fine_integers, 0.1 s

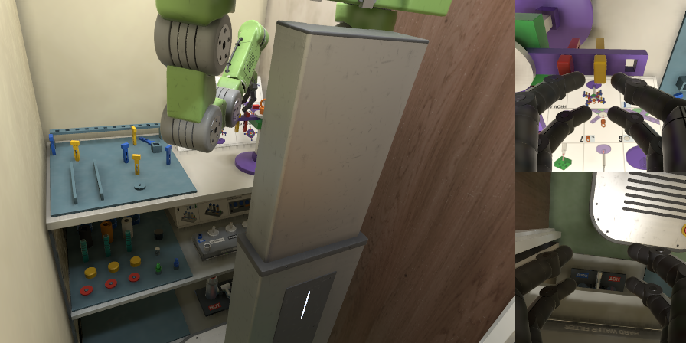R 215 -186 610, -21 0 -98, -17 99 3, 50, tips 18 -33 147, 18 33 147, -18 33 147, -18 -33 147. L 482 -101 1085, 26 0 -97, 3 100 1, 23, tips 19 17 147, 18 -22 147, -18 -16 146, -18 16 146. Base. Camera -535 403 1469, 74 -46 -49, -46 -88 13
21505,-18608,60972,2523,-29204,-242,4991,1807,-3270,14671,1842,3321,14668,-1842,3323,14662,-1842,-3302,14676,48241,-10093,108530,501,28762,8,2292,1862,1696,14688,1842,-2196,14725,-1842,-1574,14638,-1842,1556,14621,0,0,0

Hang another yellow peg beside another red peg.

21479,-18604,60983,2522,-29215,-223,5018,1803,-3272,14674,1842,3295,14664,-1842,3303,14660,-1842,-3386,14650,48170,-10132,109557,491,28753,37,1857,1861,1697,14695,1842,-1696,14625,-1842,-1535,14566,-1842,1576,14584,-15,11,2
